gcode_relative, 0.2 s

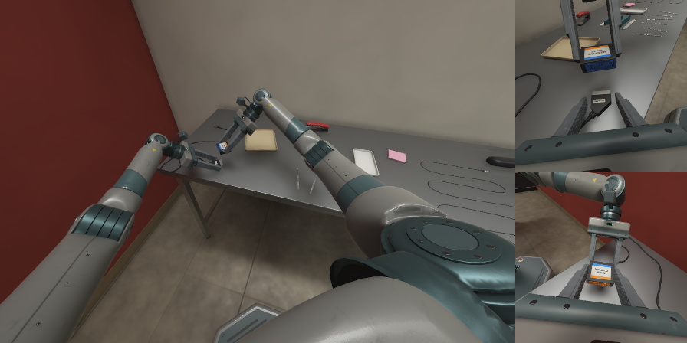R 749 -209 970, 5 74 -67, 100 -6 0, 60. L 760 -159 880, -5 -77 -64, -100 7 0, 67. Camera 129 -41 1431, 62 -34 -70, -48 -88 0

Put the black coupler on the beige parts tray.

T1 G91 G1 X8.5 Y-18.8 Z-1.8 A0.0 B0.1 C-3.5 S49.5
T2 G91 G1 X0.2 Y11.2 Z16.9 A0.0 B0.0 C0.0 S74.8
